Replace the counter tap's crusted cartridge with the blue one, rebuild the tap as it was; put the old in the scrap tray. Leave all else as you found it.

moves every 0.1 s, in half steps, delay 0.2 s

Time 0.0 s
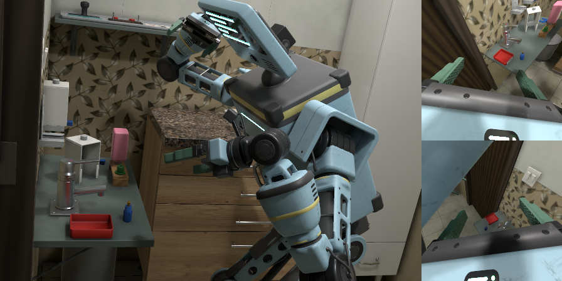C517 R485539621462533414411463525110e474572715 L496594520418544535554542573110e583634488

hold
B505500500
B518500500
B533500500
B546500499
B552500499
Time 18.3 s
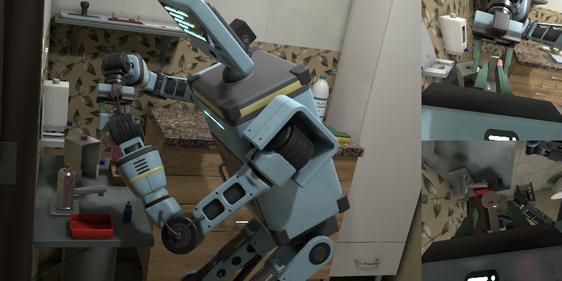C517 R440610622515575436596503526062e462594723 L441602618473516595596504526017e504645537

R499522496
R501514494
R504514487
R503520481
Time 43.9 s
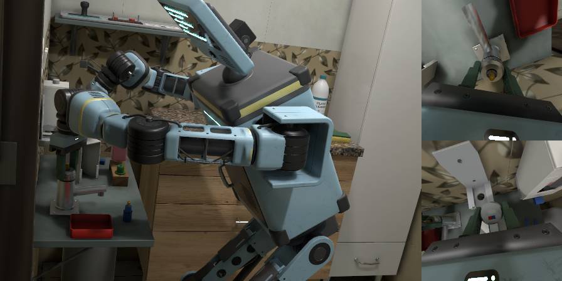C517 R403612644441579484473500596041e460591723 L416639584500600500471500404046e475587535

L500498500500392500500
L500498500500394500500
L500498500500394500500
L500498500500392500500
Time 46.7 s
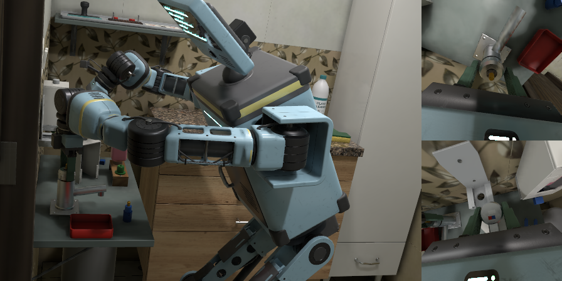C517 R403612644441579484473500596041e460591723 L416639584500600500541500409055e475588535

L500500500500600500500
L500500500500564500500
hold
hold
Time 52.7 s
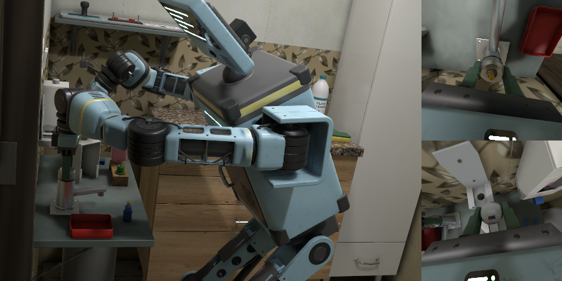C517 R403612644441579484473500596041e460591723 L416638584500600500526500403046e475588535

L500500500500392500500
L500500500500392500500
L500500500500392500500
L500500500500394500500
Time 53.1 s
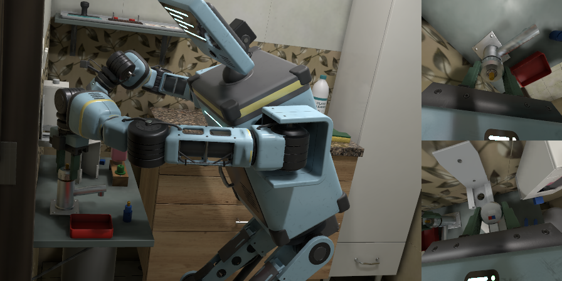C517 R403612644441579484473500596041e460591723 L416638584500600500587500451046e475589535

L500498500500392500500
L500498500500392500500
L500498500500394500500
L500498500500400500500
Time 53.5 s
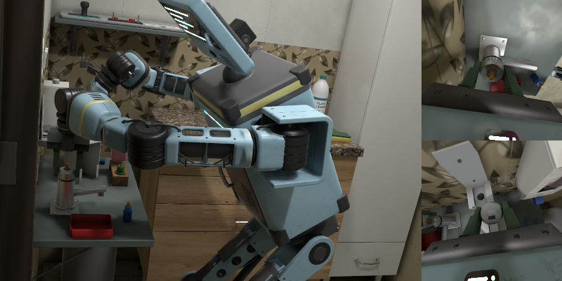C517 R403612644441579484473500596041e460591723 L416638584500600500596500528046e476590535

L500496500500438498500
L500492500500478498500
L500492500500496500500
hold
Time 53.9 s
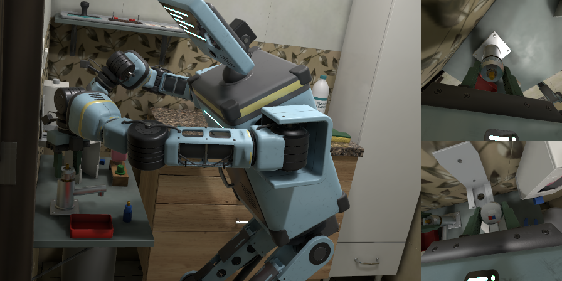C517 R403612644441579484473500596041e460591723 L416638584500600500565500576046e476591535

hold
L500494500
L500488500
L500476502
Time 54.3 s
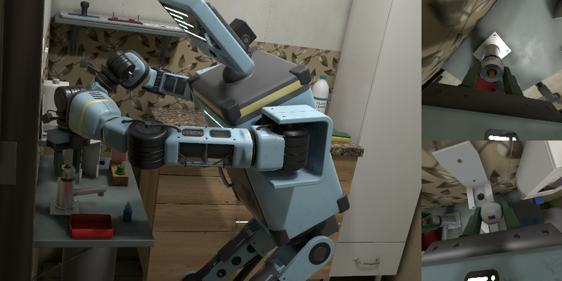C517 R403612644441579484473500596041e460591723 L416637584500600500565500576046e475590535

L502466502e498490502
L505458503
L509456507
L519464517500496500500e500476498
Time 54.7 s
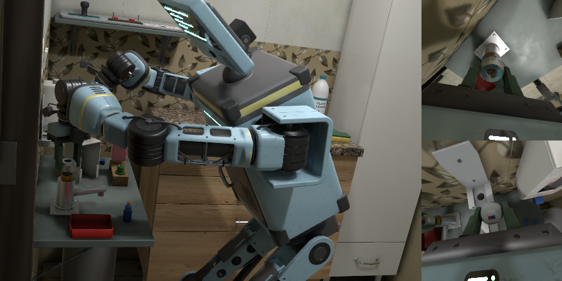C517 R403612645441579484473500596041e460591723 L417631584500600500565500576046e475588536

L533480529500492500500e501478492
L550502542500490500500
L564520554500490498500
L571540561500488498500
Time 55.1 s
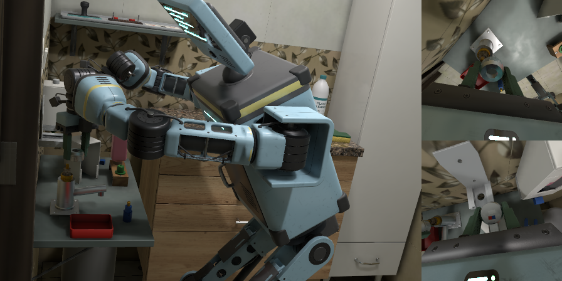C517 R403612644441579484473500596041e460591723 L422625589500600500562500578046e475584535

L575556562500486500500
L573570563500486500500
L567578558500488500500
L557582549500490500500
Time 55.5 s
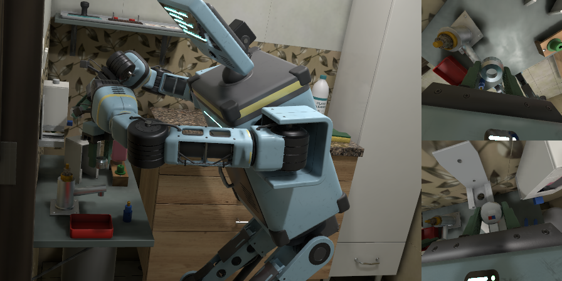C517 R403612644441579484473500596041e460591723 L437635602500600500554500584046e475590535

L547584541502492500500
L533578529502494500500
L521566519500496500500
L512550508
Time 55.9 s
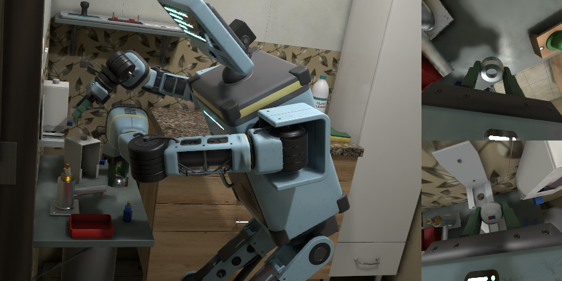C517 R403612645441579484473500596041e460591723 L449653612500600500548500588046e477600540

L505534503
L500518500
L500510500500500500514
hold
